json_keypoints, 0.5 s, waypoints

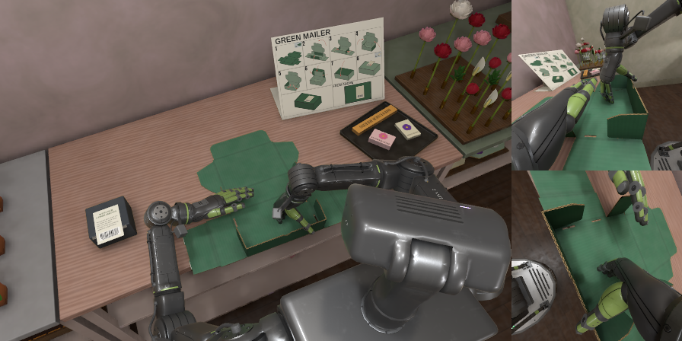R 381 -29 864, -38 -24 -89, 77 45 -45, 96, tips 18 -15 122, 21 106 124, 3 109 125, -12 107 122, -28 105 102. L 442 139 888, -32 -50 -80, -39 85 -37, 29, tips 55 -104 75, 27 -143 97, 5 -153 102, -18 -145 98, -40 -123 85. Base. Camera -68 207 1806, 58 -17 -80, -35 -93 -6
{"right": {"points": [425.8, -0.2, 971.4, 335.9, -55.4, 889.9, 425.4, -2.9, 838.1], "thumb": [18.1, -15.5, 122.0], "index": [21.0, 105.8, 124.1], "middle": [3.0, 109.2, 125.0], "ring": [-12.3, 107.3, 121.8], "little": [-27.9, 104.6, 102.0]}, "left": {"points": [481.2, 199.0, 984.4, 432.9, 160.0, 878.8, 451.9, 118.4, 896.9], "thumb": [55.0, -103.9, 74.9], "index": [26.6, -143.1, 97.5], "middle": [4.6, -153.0, 102.2], "ring": [-18.2, -144.9, 97.7], "little": [-39.8, -122.8, 85.0]}, "base": [0.0, 0.0, 0.000]}

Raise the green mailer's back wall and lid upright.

{"right": {"points": [421.8, -3.7, 951.6, 340.8, -75.8, 874.6, 416.1, -9.6, 818.8], "thumb": [11.0, -4.8, 124.8], "index": [21.0, 106.3, 124.4], "middle": [6.5, 117.5, 123.9], "ring": [-12.8, 106.4, 121.7], "little": [-28.2, 104.4, 103.0]}, "left": {"points": [576.4, 196.0, 958.5, 504.8, 146.8, 872.1, 533.5, 108.7, 884.1], "thumb": [55.0, -103.5, 74.3], "index": [26.6, -144.1, 96.1], "middle": [3.8, -153.7, 102.0], "ring": [-18.1, -145.0, 98.3], "little": [-39.9, -122.6, 85.4]}}
